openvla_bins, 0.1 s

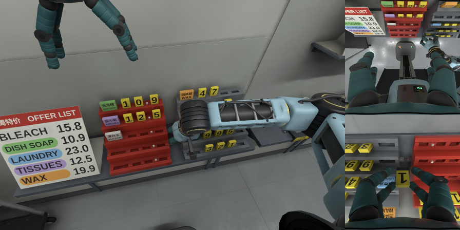R 35 77 561, -7 32 94, -98 15 -13, 35, tips 18 -26 131, 19 26 131, -19 22 132, -19 -22 132. L -140 -113 274, 0 66 75, 98 -15 13, 112, tips 19 66 131, 19 -66 131, -19 -66 131, -19 66 131. Base. Head -11 49. Camera 1451, 0 -66 -75

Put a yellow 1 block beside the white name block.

109 126 125 128 128 128 81 128 128 128 128 128 128 128 128 128 128 128 128 128 128 128 128 128 128 255 128 128 128 128 128 128 128 128 128 128 128 128 128 128 128 128 128
